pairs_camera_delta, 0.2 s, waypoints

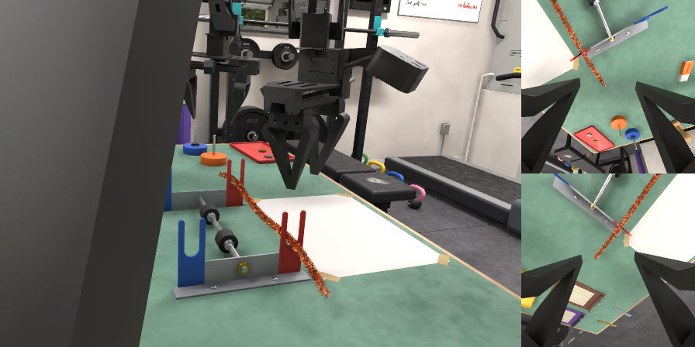R 52 -2 494, -3 95 31, 51 -25 82, 62. L -84 -106 774, -8 94 34, -98 -14 13, 65. Camera 291, 6 -96 -29

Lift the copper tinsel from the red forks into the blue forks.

R: position x=+0 y=+11 z=+6 rotation rx=-0.3 ry=+8.1 rz=+2.5 grip=-19 | L: position x=+11 y=+18 z=+9 rotation rx=+0.8 ry=-6.3 rz=-2.5 grip=-19
